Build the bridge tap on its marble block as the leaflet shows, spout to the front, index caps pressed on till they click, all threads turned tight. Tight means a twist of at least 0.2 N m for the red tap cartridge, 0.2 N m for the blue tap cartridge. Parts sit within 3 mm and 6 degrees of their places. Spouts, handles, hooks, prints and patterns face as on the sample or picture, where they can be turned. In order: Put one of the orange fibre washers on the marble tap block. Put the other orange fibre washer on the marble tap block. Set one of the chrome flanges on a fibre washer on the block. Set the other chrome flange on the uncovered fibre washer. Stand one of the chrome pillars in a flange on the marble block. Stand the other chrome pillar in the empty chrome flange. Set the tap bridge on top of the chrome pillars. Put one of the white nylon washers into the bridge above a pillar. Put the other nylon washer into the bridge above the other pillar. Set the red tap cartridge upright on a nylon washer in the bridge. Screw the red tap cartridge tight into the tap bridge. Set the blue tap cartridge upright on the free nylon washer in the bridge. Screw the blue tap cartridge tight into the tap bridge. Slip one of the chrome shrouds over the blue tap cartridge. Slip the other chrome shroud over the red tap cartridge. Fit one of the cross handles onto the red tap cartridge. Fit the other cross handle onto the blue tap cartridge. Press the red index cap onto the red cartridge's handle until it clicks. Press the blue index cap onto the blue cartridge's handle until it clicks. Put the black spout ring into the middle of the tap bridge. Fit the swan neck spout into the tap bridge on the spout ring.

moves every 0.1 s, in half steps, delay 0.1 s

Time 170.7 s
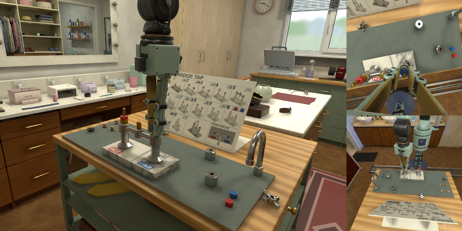C518 R488562415500600500545500411025e421391369

R499500501500580500500
R500500500500580500500
R500498500500580500500
R499498501500582500500
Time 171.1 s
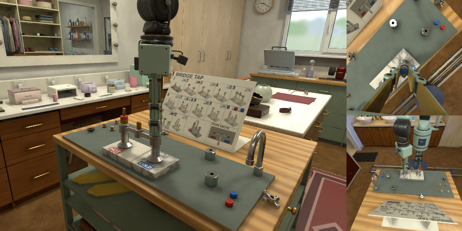C518 R488562415500600500488500401025e421391369

R499498501500582500500
R499498501500580500500
R499498501500580500500
R499498501500580500500
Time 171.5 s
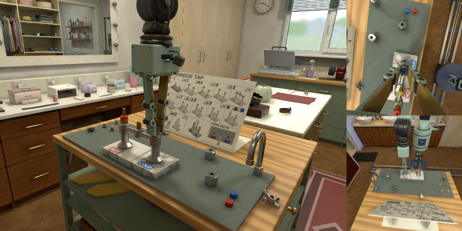C518 R488562415500600500433500425025e421391369

R499498501500580500500
R499498501500582500500
R499498501501580501500
R500498500501580501500
